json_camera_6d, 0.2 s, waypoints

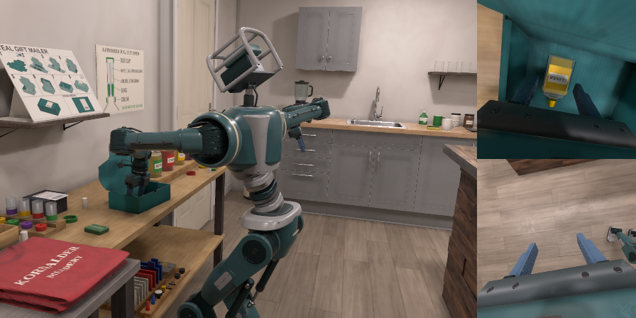R 343 -55 2176, 37 92 11, -18 19 -97, 74. L -443 170 1750, -23 93 29, 41 -18 89, 66. Base. Camera 574, 4 -98 -20
{"right": {"position": [0.343, -0.055, 2.176], "rotation": [0.910, -0.339, -0.237, -0.182, 0.186, -0.965], "gripper": 0.074}, "left": {"position": [-0.443, 0.170, 1.750], "rotation": [-0.883, -0.322, 0.341, 0.410, -0.178, 0.895], "gripper": 0.066}, "base": [0.000, 0.000, 0.000]}

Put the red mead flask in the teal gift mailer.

{"right": {"position": [0.343, -0.055, 2.177], "rotation": [0.911, -0.340, -0.233, -0.176, 0.189, -0.966], "gripper": 0.074}, "left": {"position": [-0.433, 0.124, 1.732], "rotation": [-0.883, -0.322, 0.342, 0.410, -0.176, 0.895], "gripper": 0.076}, "base": [0.000, 0.000, 0.000]}
